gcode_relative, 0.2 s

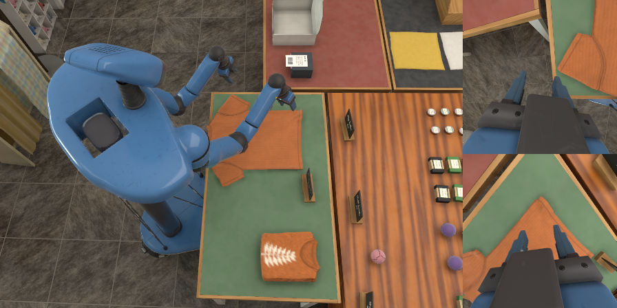R 664 -143 128, 28 -15 -95, 18 -96 21, 55. L 578 177 128, 31 -4 -95, -85 -46 -26, 55. Base. Camera -146 -776 1699, 25 35 -90, 76 -65 -5

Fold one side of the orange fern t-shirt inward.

T1 G91 G1 X5.2 Y1.0 Z-6.1 A1.5 B0.1 C-7.3 S57.5
T2 G91 G1 X-3.7 Y-8.7 Z-5.7 A-1.2 B0.6 C2.2 S57.7
